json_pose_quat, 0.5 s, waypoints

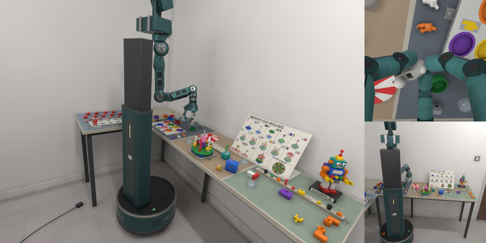R 245 -189 945, -3 16 -99, 48 87 13, 14, tips 0 -19 151, 8 4 148, -15 9 151. Base. Camera -830 -1061 1391, 71 62 -32, 68 -73 9
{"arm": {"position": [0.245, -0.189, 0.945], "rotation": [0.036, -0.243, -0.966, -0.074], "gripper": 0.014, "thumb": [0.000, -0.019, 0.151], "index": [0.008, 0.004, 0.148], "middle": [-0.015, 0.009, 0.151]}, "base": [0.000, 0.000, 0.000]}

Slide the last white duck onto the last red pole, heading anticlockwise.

{"arm": {"position": [0.120, -0.336, 0.987], "rotation": [0.027, -0.362, -0.929, -0.074], "gripper": 0.000, "thumb": [0.000, -0.010, 0.147], "index": [0.007, 0.002, 0.147], "middle": [-0.008, 0.000, 0.147]}}
